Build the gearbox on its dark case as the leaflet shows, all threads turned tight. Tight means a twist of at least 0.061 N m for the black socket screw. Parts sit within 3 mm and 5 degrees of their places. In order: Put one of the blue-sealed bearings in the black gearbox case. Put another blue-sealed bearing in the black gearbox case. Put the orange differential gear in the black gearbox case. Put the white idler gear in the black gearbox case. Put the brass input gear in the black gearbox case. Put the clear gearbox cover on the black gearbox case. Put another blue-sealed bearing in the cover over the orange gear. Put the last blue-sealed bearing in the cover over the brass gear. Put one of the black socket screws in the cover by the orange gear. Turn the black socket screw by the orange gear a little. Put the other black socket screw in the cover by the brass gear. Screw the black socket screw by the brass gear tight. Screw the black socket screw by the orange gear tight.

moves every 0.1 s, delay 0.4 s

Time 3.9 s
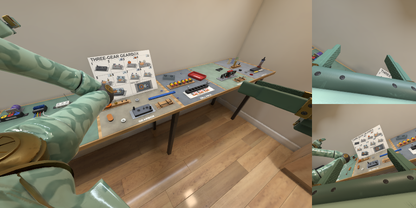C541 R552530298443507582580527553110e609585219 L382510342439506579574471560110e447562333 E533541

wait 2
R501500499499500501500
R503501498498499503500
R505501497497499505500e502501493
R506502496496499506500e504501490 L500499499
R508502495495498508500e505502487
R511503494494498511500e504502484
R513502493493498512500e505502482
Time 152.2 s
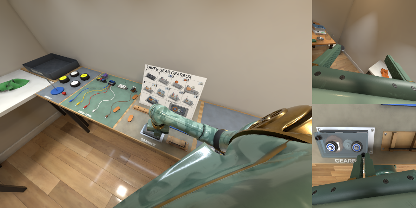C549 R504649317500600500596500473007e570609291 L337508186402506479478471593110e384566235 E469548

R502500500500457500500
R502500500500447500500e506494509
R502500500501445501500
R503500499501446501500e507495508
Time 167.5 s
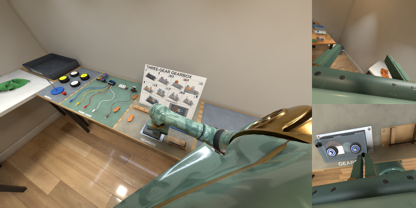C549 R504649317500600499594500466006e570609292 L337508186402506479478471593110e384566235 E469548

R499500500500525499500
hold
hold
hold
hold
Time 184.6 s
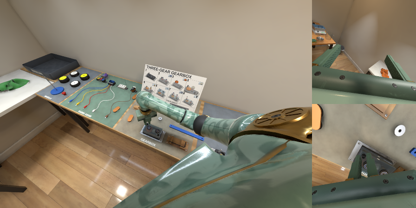C549 R488647337500600500591500542013e553603307 L337508186402506479478471593110e384566235 E469548

R500500500500505500500
R500500500500525499500
R500500500500545499500
R500500500500555500500e496506492
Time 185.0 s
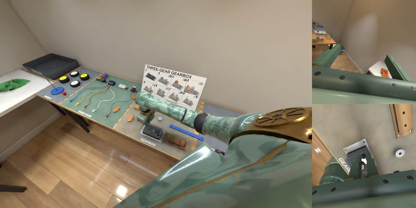C549 R488649337500600500558500581009e554602308 L337508186402506479478471593110e384566235 E469548

R501500501500557500500
R501500501500557499500e494507490
R501500501500557499500
R501500501500557499500
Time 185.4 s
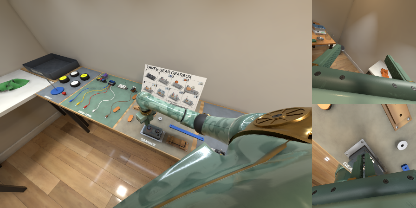C549 R488648337500600499582500557006e553602307 L337508186402506479478471593110e384566235 E469548

R501500501500557499500e493506490
R501500501500557499500
R501500501500556499500e491507487
R502500501500556499500
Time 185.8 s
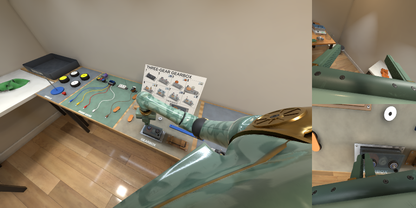C549 R488648337500600499597500477006e551605303 L337508186402507479478471593110e384566235 E469548

R502500501499557499500
R502500501499557499500e486507483
R502500501500557499500
R502500501500557499500
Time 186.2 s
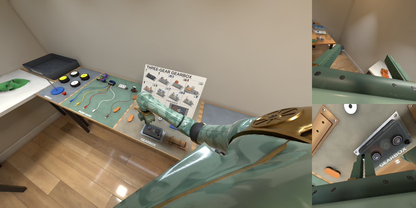C549 R488649337500600500548500412006e548608299 L337508186402507479478471593110e384566235 E469548

R502500500500557499500
R502500500499557499500
R502500500499556499500
R501500500499557499500
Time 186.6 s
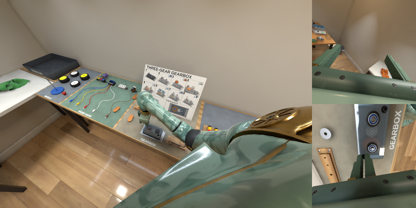C549 R488649337499600499467499406006e542611292 L337508186402507479478471593110e384566235 E469548

R501500500500554499500
R501500500500534499500
R501500500499512500500
hold
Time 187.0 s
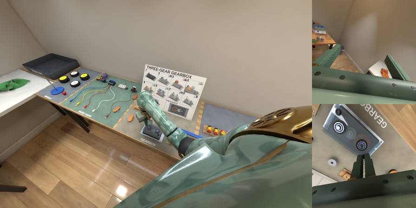C549 R488649337499600500408499461006e533612284 L337508186402507479478471593110e384566235 E469548

hold
R501500500500501500500
R501500500500501500510
R501498500501500499507
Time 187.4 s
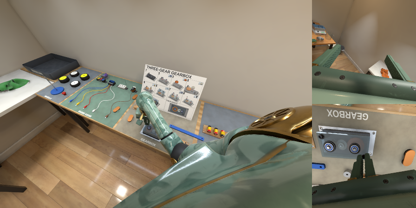C549 R488649337500600499401500511006e526611278 L337508186402507479478471593110e384566235 E469548

R501497500500494500500
R499496500500475500500e510501509
R499497500501455500500e520502516
R500499500500445501500
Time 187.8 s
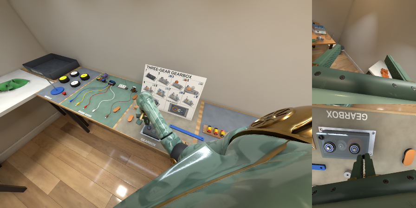C549 R488649337500600499401500513016e526611278 L337508186402507479478471593110e384566235 E469548

R501500500500443501500
R501500499500444501500
R500499499500443501500
R500499500500443500500
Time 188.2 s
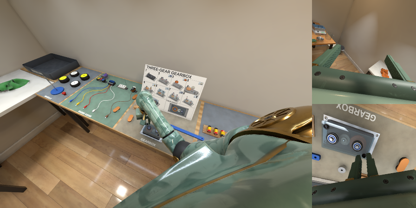C549 R488647337500600500402500479013e530612281 L337508186402507479478471593110e384566235 E469548

R500500500500444500500
R500500500500443501500
R501500499500443501500
R500499500500444501500
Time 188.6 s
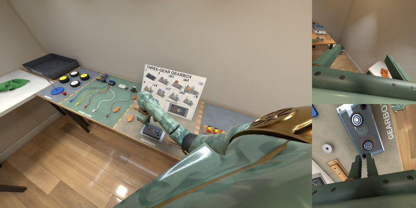C549 R488647337500600500451500413013e539611290 L337508186402506479478471593110e384566235 E469548

R500499500500444501500
R500500500500443501500e508494510
R500500499500443501500
R500499499501443501500
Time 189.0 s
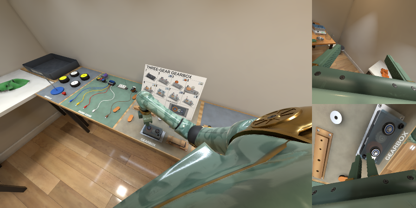C549 R488648337500600500532500405013e546608297 L337508186402506479478471593110e384566235 E469548

R500499500501444501500e506495508
R501500500500443501500
R500501500500443500500
R501501500500443501500e503496506
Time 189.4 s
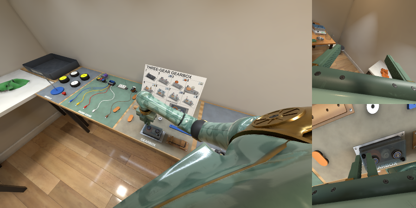C549 R488648337500600499592500460013e550605303 L337508186402506479478471593110e384566235 E469548

R500502499500447501500
R500502499500466501500
R500501500500485500487
R501501501500497500500
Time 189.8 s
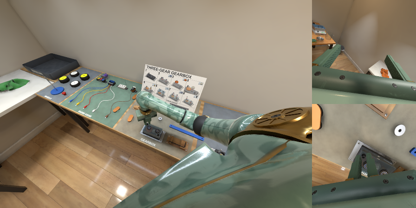C549 R488648337500600500591500541013e552603306 L337508186402506479478471593110e384566235 E469548

R500500500500505500500
R500500500500525500500
R500500500500546500500e497505493
R500500500500556499500
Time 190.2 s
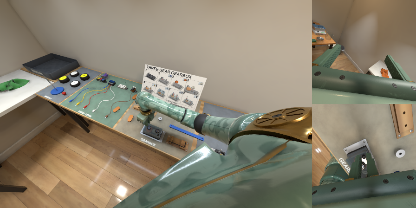C549 R488649337500600499558501581012e553602308 L337508186402506479478471593110e384566235 E469548

R501500501500557499500e494507491
R501500501500557499500
R501500501500557499500
R501500501500557499500e493506489
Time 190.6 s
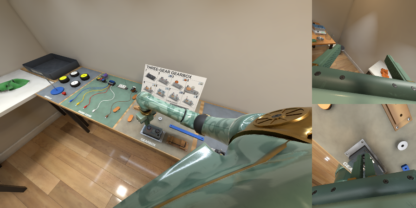C549 R488649337500600499582501557006e553603306 L337508186402506479478471593110e384566235 E469548

R501500501500557499500
R501500501500557499500
R501500501500558499500e490507486
R502500501500556499500
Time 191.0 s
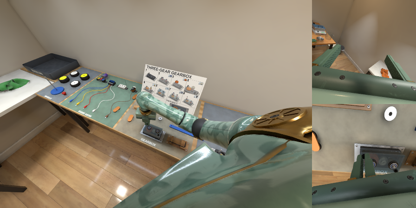C549 R488648337500600499597500477006e551605303 L337508186402507479478471593110e384566235 E469548

R502500501500556499500
R502500501500557499500e484507482
R502500501499557499500
R502500501499557499500
